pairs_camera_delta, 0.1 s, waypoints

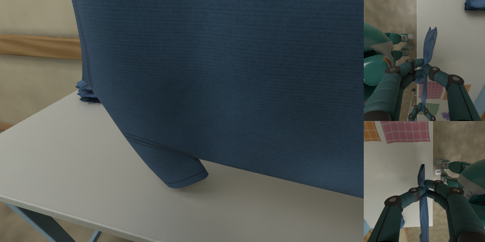R 196 -109 31, 0 82 58, -24 56 -79, 0, tips 0 -5 142, 12 7 144, -12 8 144. L -28 -187 41, 0 81 58, 24 -57 79, 0, tips 0 5 142, 12 -8 145, -12 -5 144. Base. Head 14 35. Camera 1055, 0 -81 -58

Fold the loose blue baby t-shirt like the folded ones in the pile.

R: position x=-2 y=-9 z=-19 rotation rx=-0.4 ry=+0.4 rz=+0.5 grip=+1 thumb thumb_x=+0 thumb_y=+23 thumb_z=-15 index index_x=+0 index_y=-21 index_z=-11 middle middle_x=+0 middle_y=-20 middle_z=-10 | L: position x=-4 y=-9 z=-17 rotation rx=-0.2 ry=+0.2 rz=-0.2 thumb thumb_x=+0 thumb_y=-24 thumb_z=-16 index index_x=+0 index_y=+22 index_z=-11 middle middle_x=+0 middle_y=+19 middle_z=-10 | base forward=+0 left=+0 turn_left=+0.0 | head pan=-0.6 tilt=-0.1
